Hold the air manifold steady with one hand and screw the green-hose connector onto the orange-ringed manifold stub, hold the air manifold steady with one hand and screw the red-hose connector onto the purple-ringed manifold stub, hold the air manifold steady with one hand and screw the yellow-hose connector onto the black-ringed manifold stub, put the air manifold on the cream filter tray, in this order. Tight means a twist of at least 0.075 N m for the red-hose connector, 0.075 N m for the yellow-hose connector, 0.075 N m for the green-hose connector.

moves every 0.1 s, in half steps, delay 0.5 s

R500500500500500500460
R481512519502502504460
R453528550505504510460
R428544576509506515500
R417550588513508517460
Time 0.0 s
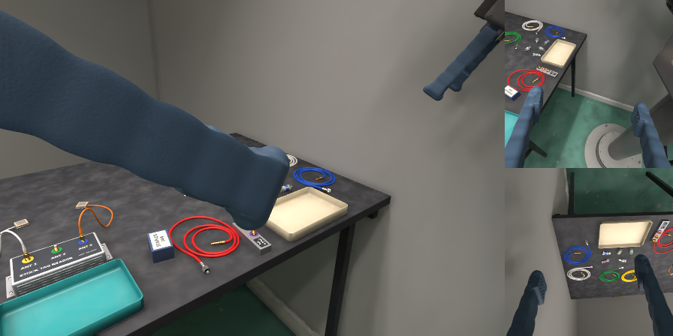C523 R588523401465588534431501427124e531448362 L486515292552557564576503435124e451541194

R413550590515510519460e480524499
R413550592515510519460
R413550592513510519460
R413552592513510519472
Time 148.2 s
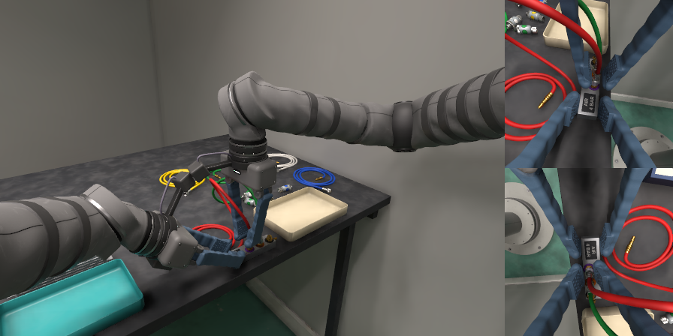C523 R496590371500600500419500558014e574542398 L490595369564559549561500420027e455521262

R500500500
hold
R500500500500500500486
R500500500
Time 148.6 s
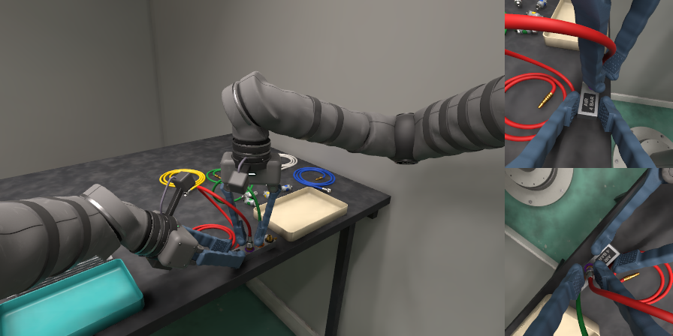C523 R498590371500600499400500494014e574547396 L490595369564559549561500420027e455521262

R500500500500504500500
R498500500500538500500
R496500502500584500500
R492500504500618500500e495470516
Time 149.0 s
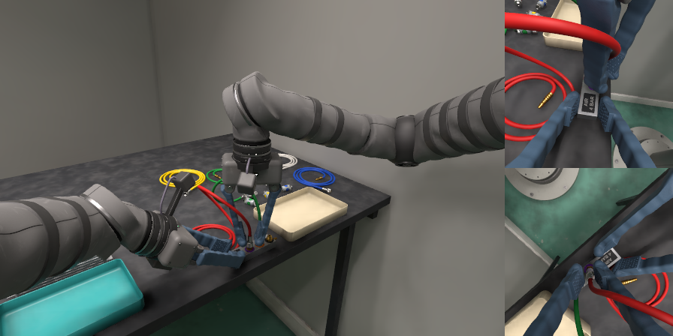C523 R498590371500600500400500491014e575547396 L490595369564559549561500420027e455521262

R492500504500632500500e495470514
R492500506500634500500e495472514
R494500508500636500500e497470514
R496500508500636500500e499472514
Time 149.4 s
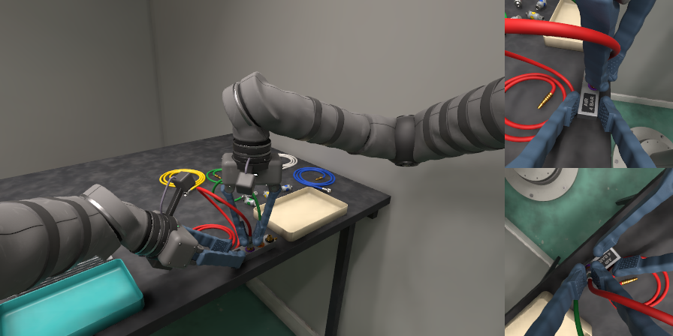C523 R498590371500600500400500503006e574545397 L490595369564559549561500420027e455521262

R497500510502636502500e501472512
R499498510502636502500e503472512
R499498510500632502500e503472512
R500498508500598500500e504480508
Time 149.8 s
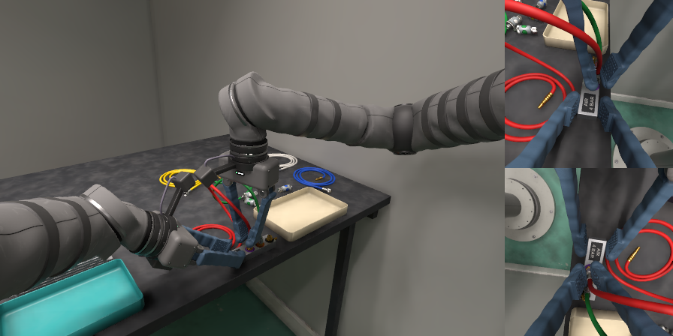C523 R496590372500600500431500572006e574540400 L490595369564559549561500420027e455521262

R502500504500554500500
hold
hold
hold
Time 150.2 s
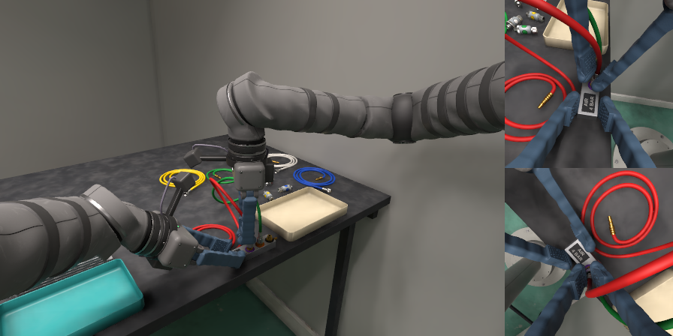C523 R496590373500600500506500600006e574535402 L490595369564559549561500421027e455521262

hold
R500498502500500500510
R500498500500492500508
R498498498500454500500
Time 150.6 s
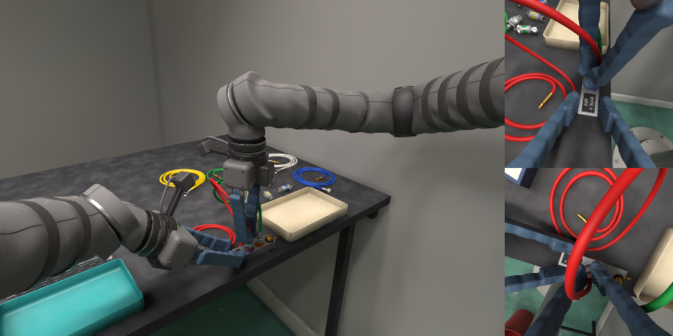C523 R496590374500600500539500592006e574534402 L490595370564559549561500421027e455521262

R498500494500410500500
R499502490500378498500e497526488
R501500490500366498500e497530486
R503500490500364498500e499532486
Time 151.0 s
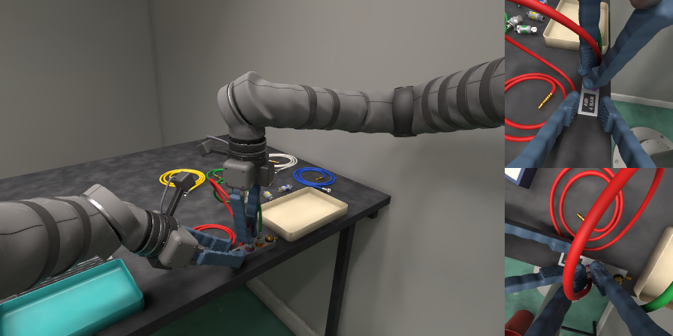C523 R496590374500600500539500592006e574534402 L490595369564559549561500421027e455521262

R504500492500364500500e501528486
R506500494500364500500e503528486
R508502494500364500500e505530486
R508500494500364500500e503530484
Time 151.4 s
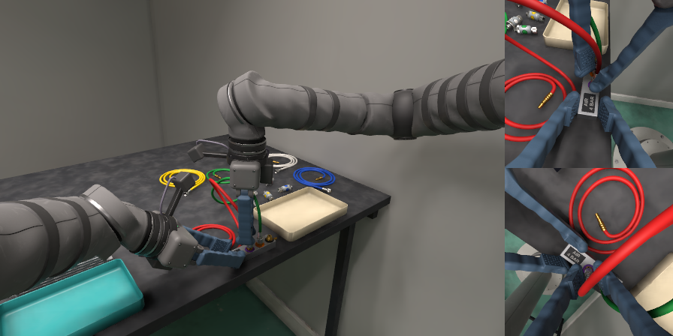C523 R496590373500600500487500599014e574537401 L490595369564559549561500420027e455521262

R508500496500372500500e503530484
R506500498502410500500
hold
hold
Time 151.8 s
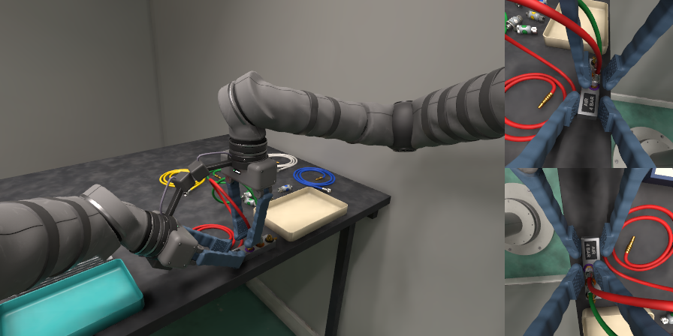C523 R496590372500600499418500558014e574542398 L490595369564559549561500420027e455521262

hold
hold
R500500500500500500486
R500500500500508500500
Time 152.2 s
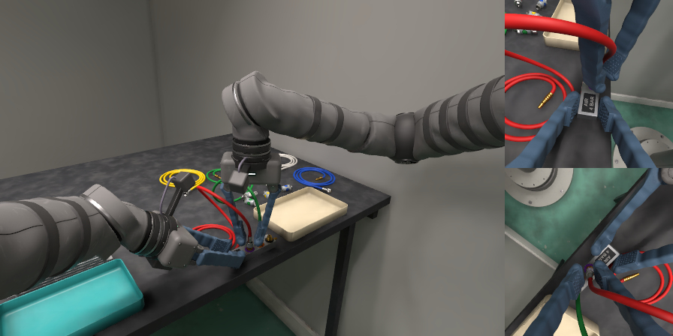C523 R498590371500600500400500494014e575546396 L490595369564559549561500420027e455521262

R496500502500546500500
R494500502500590500500e495478512
R492500504500622500500e495472514
R492500506500634500500e495470514
R494500506500636502500e497470514
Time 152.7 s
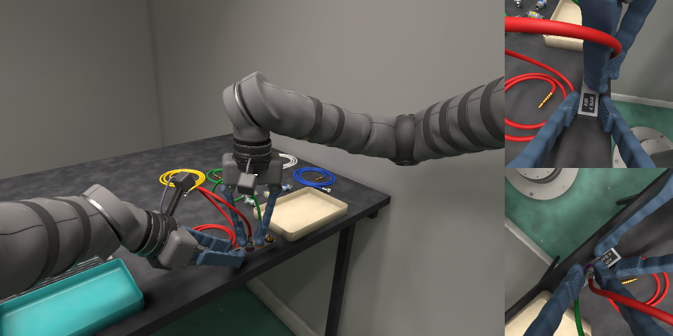C523 R498590371500600500400500492014e575546396 L490595369564559549561500420027e455521262

R494500508500636502500e499470514
R496500508500636502500e501470514
R497500510500636502500e501472514
R499500510500634502500e503472512
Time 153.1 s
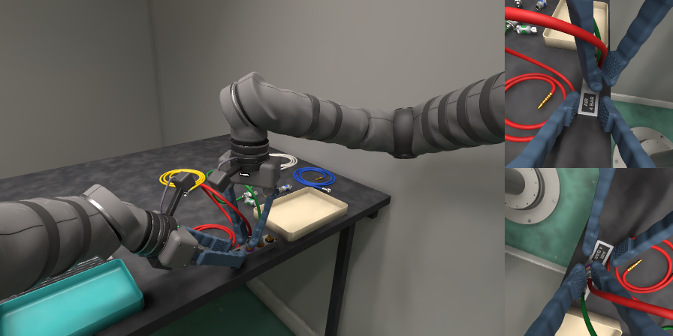C523 R497590371500600500414500552006e574542398 L490595369564559549561500420027e455521262

R501500510500628500500e503474512
R502498508500590500500
hold
R500498502500514500500
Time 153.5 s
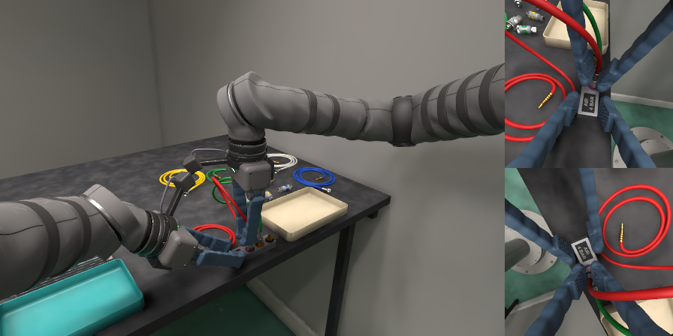C523 R496590372500600500480500598006e574537401 L490595369564559549561500420027e455521262

hold
hold
R500500500500498500510
R500500500500490500508
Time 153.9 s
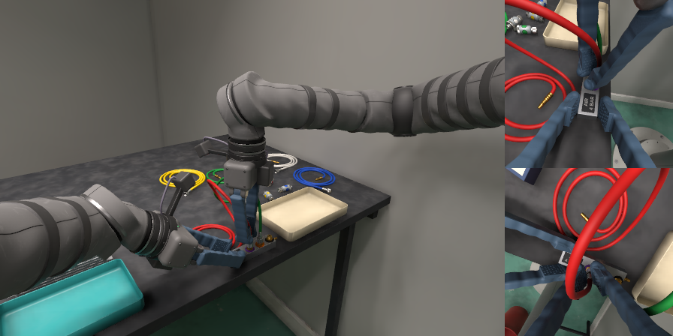C523 R496590374500600500538500593006e574533402 L490595370564559549561500421027e455521262

R500500498500454500500
R500500494500410500500
R501500490500378500500e499526488
R501500490500366500500e497532486
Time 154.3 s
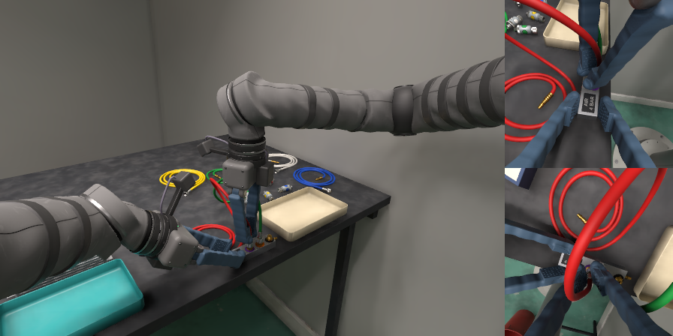C523 R496590374500600500539500592006e574533402 L490595370564559549561500421027e455521262

R503500490500364498500e499532486
R504500492500364498500e499530486
R506500492502366500500e501530486
R506500494500366500500e503530486
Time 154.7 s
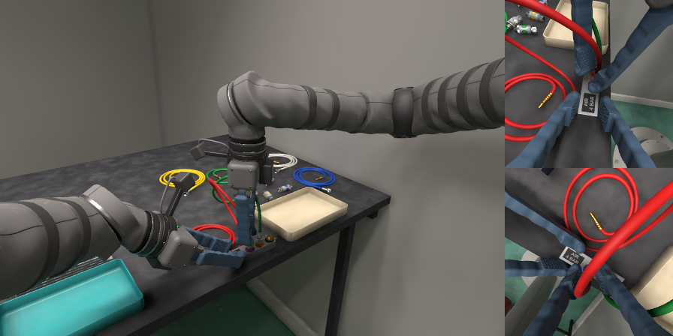C523 R496590373500600500497500600014e574535402 L490595369564559549561500420027e455521262

R508500494500364500500e503530484
R508500498500372498500e503530484
R506502500500410500500e503522488
R502500500500454500500
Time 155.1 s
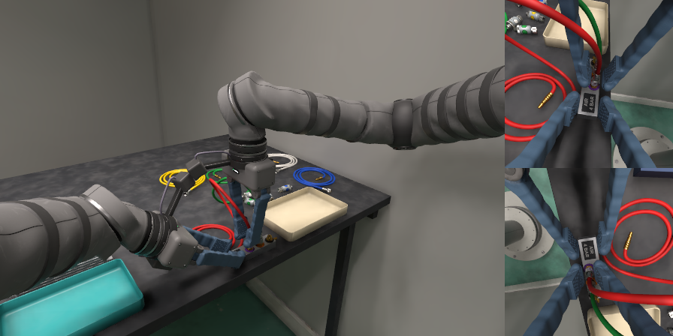C523 R496590372500600500425500566014e574541399 L490595369564559549561500420027e455521262

hold
hold
hold
R500500500502502500486
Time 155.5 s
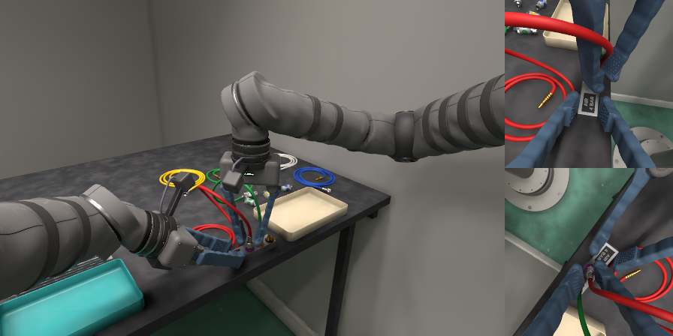C523 R498590371500600499400500497014e575546396 L490595369564559549561500420027e455521262

R500500500500508500500
R498500500500546500500
R494500502500590500500e497480512
R492500502500622500500e495472514
R492500504500634500500e495472514
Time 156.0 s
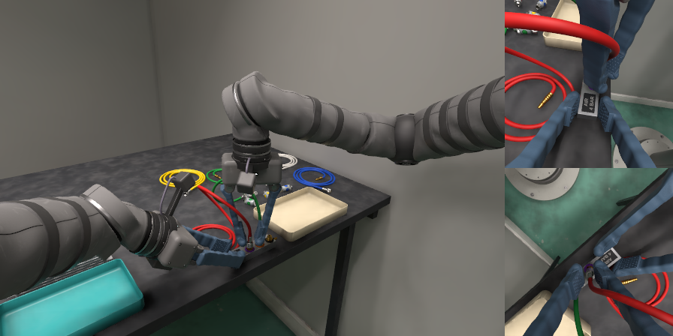C523 R498590371500600499400500491014e575546396 L490595369564559549561500420027e455521262

R494500506500636502500e497470514
R494500508500636502500e499470514
R495500510500636502500e499470514
R497500510500636500500e499472512
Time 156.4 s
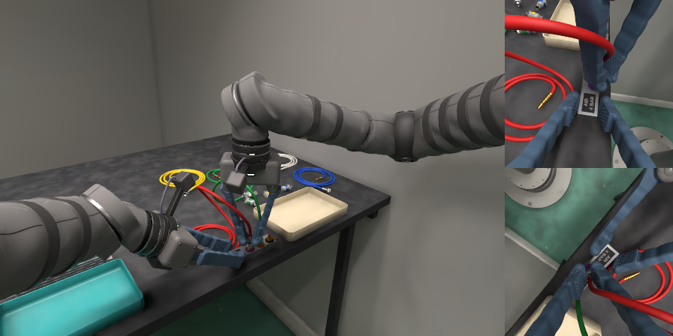C523 R497590371500600500403500524006e574543398 L490595369564559549560500420027e455521262

R499500510500636500500e501472512
R501500510500628500500e501474510
R502500508502590500500
hold
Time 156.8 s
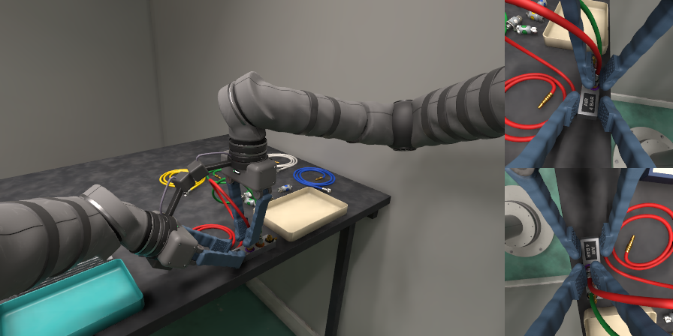C523 R496590372500600500451500587006e574538400 L490595369564559549561500420027e455521262

R500500502
R500500502500502500500
hold
R500500502500500500510
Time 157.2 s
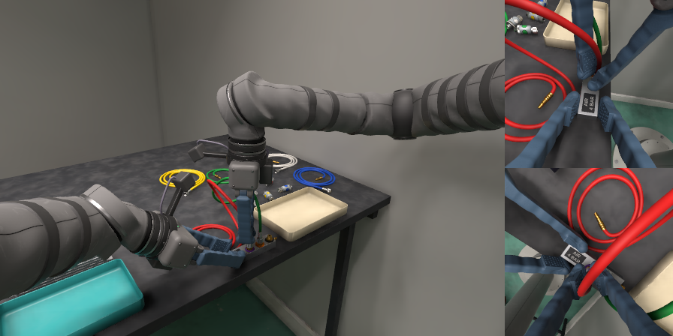C523 R496590373500600500528500596006e574534402 L490595369564559549561500421027e455521262

R500500502500498500508
R500500500500494500500
R500500498500460500500
R498500496500418500500
R498500492500382500500e499526490
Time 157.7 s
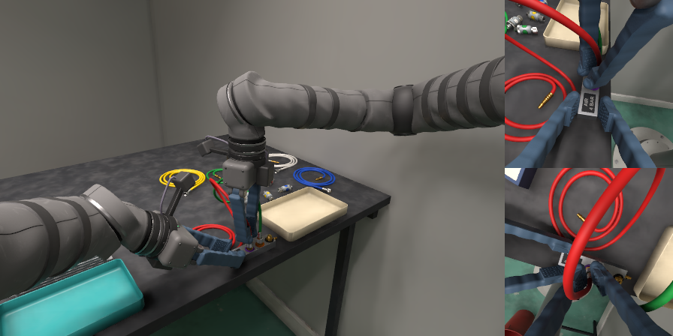C523 R496590374500600500539500592006e574533402 L490595370564559549561500421027e455521262

R501500490500368500500e499530486
R503500490500364500500e499532486
R505500490500364500500e499530486
R506500492500364498500e501528486
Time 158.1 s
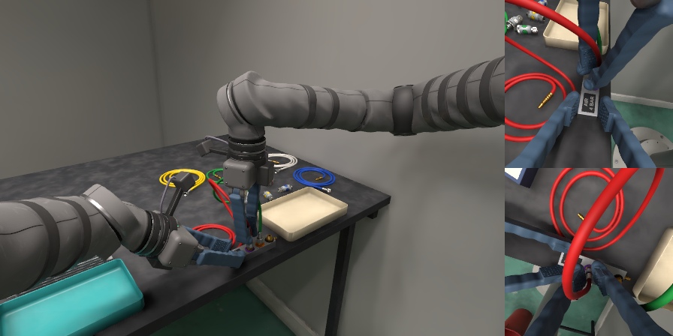C523 R496590374500600500528500596014e574534402 L490595369564559549561500420027e455521262

R506500494502366498500e501528486
R508500496502366500500e503530486
R508502496500368500500e505530484
R506500500500400500500e505524488
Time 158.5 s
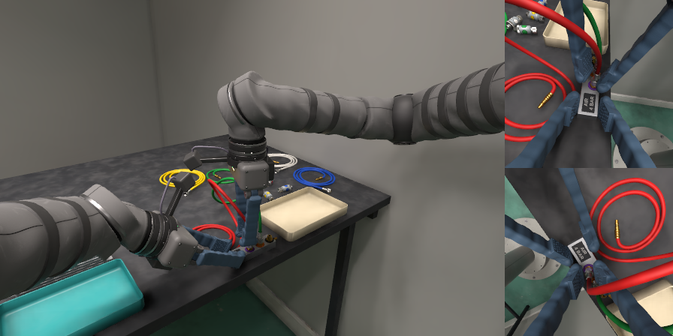C523 R496590372500600499452500588014e574539400 L490595369564559549561500420027e455521262

R504500500
hold
R500500500500496500500
hold
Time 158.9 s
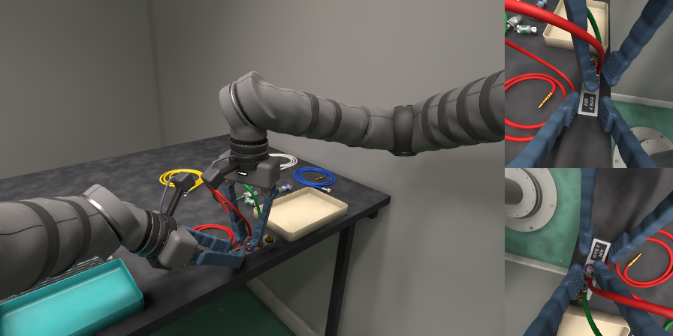C523 R497590371500600500403500525014e574544397 L490595369564559549561500420027e455521262

hold
R500500498500502500486
R500500498500510500500
R498500500500546500500
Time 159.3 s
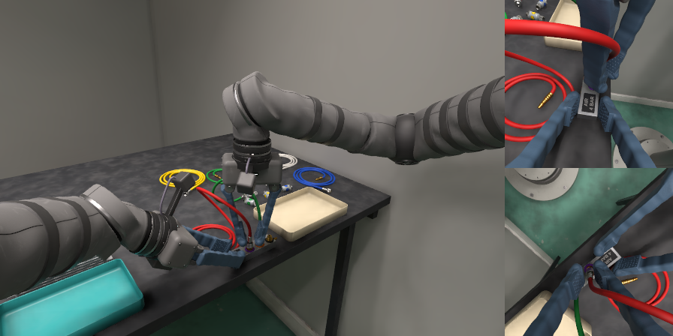C523 R498590371500600500400500491014e575546396 L490595369564559549561500420027e455521262

R494500502500590500500e495478512
R492500504500620500500e493472514
R492500506500632500500e495470514
R494500508500636500500e497470514
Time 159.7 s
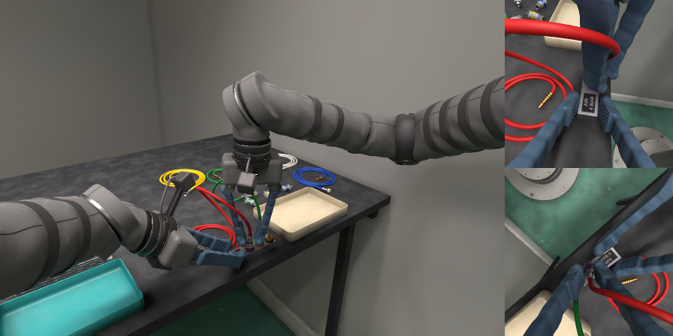C523 R498590371500600499400500491014e575546396 L490595369564559549561500420027e455521262

R494500508500636500500e497470514
R495498510500636500500e499470514
R497498510502636502500e501472512
R499498510502636502500e503472512
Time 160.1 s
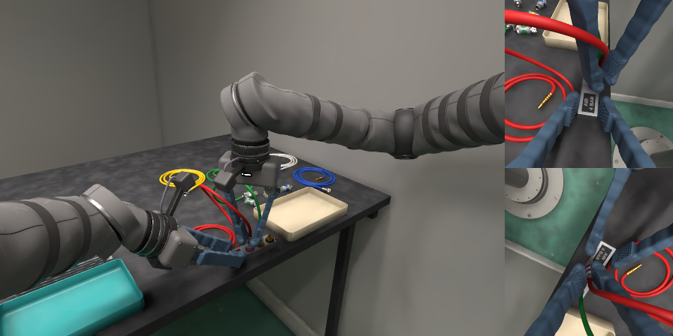C523 R497590371500600500409500542006e574542399 L490595369564559549561500420027e455521262

R501498510502628502500e503474512
R502498506500590500500
R502498504500546500500
hold
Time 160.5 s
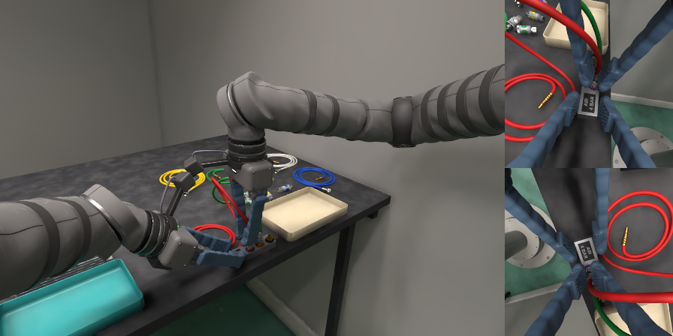C523 R496590372500600499469501595006e574537401 L490595369564559549561500420027e455521262

hold
hold
R500498500500500500510
R500498500500492500508
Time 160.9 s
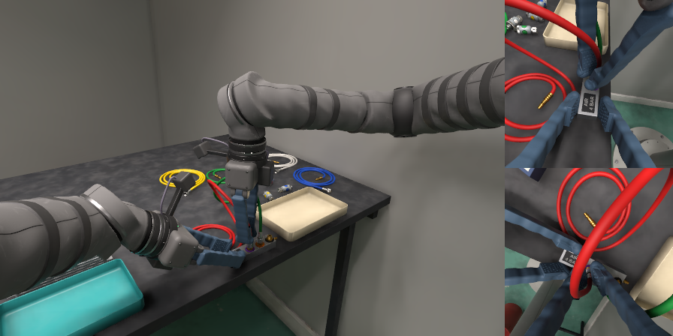C523 R496590374500600500536500593006e574533402 L490595369564559549561500420027e455521262

R498498498500454500500
R498498494500410500500
R500498492500378498500e497524490
R503502490500366498500e497530486
R503502490500364498500e499532486
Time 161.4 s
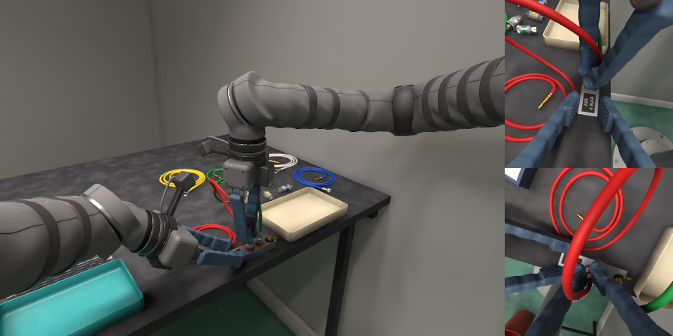C523 R496590374500600500539500592006e574533402 L490595369564559549561500420027e455521262

R504502492500364500500e501530486
R506500492500364500500e503530486
R508500494500364500500e503530486
R508500496500364500500e503530484
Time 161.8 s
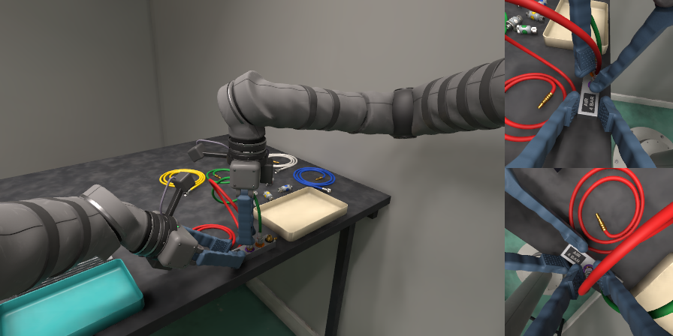C523 R496590373500600500487500599014e574536401 L490595369564559549561500420027e455521262

R508502498500372498500e503528484
R506500500502410500500
R502500500502454500500
hold
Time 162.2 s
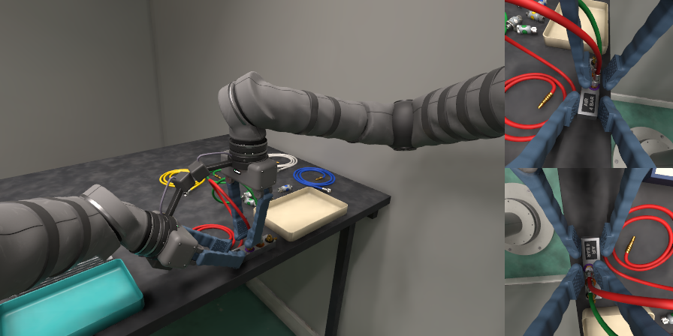C523 R497590372500600499419500558014e574542399 L490595369564559549561500420027e455521262

hold
hold
R500500500500500500486
R500500500500508500500
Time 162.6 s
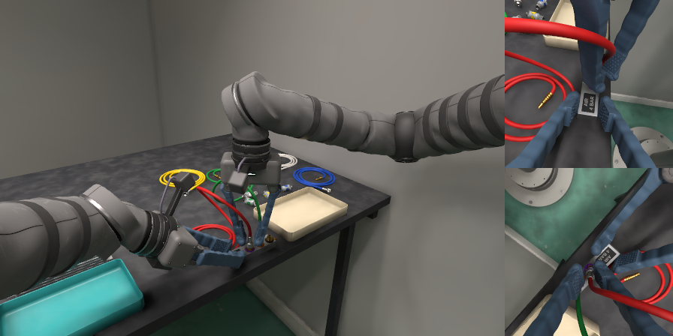C523 R498590371500600499400500494014e575546397 L490595369564559549561500420027e455521262

R498500500500546500500
R494500500500590500500e495478512
R492500502500622500500e495472514
R492500504500634500500e495472514
R494500506500636502500e497470514
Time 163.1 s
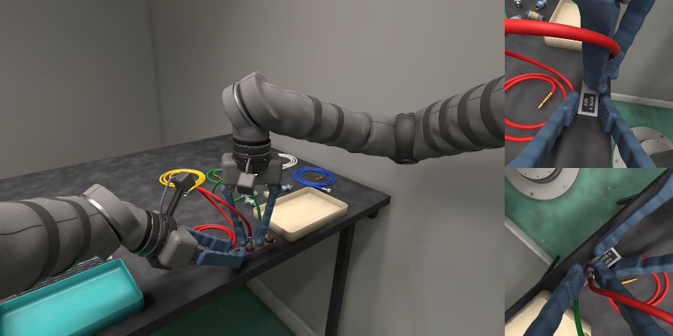C523 R498590371500600500400500491014e575546397 L490595369564559549561500420027e455521262

R494500508500636502500e499470514
R495498510500636502500e501472514
R497498510500636502500e501472512
R499498510500636500500e501472512
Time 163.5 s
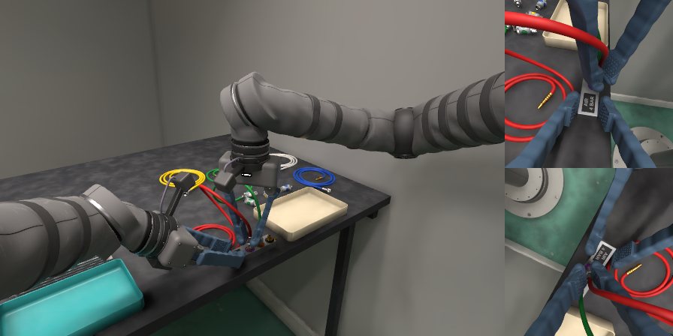C523 R497590371500600500409500542006e574541399 L490595369564559549560500420027e455521262

R499498510500628500500e501474512
R500500508500590500500
hold
R500500502500516500500
